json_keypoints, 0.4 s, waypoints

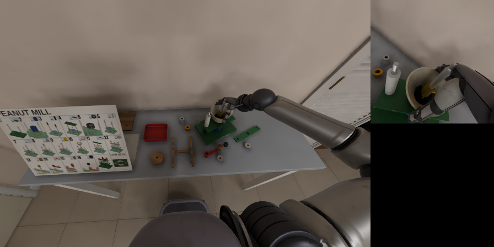R 489 -195 138, -2 33 -95, 100 7 0, 81, tips 13 -11 102, 18 93 102, 3 85 105, -10 84 102. Base. Head -4 54. Camera 124 -7 574, 59 -4 -81, -7 -100 0
{"arm": {"points": [492.3, -233.8, 251.6, 439.2, -198.0, 138.3, 539.6, -191.5, 138.0], "thumb": [12.6, -11.2, 102.4], "index": [18.0, 93.0, 101.7], "middle": [3.0, 85.4, 105.3], "ring": [-10.3, 84.4, 102.3]}, "base": [0.0, 0.0, 0.000], "head": [-0.066, 0.942]}

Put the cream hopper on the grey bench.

{"arm": {"points": [493.4, -233.2, 274.7, 443.9, -197.6, 161.2, 537.2, -191.3, 161.0], "thumb": [12.8, -2.6, 104.6], "index": [17.7, 87.9, 103.6], "middle": [3.2, 79.5, 106.0]}}
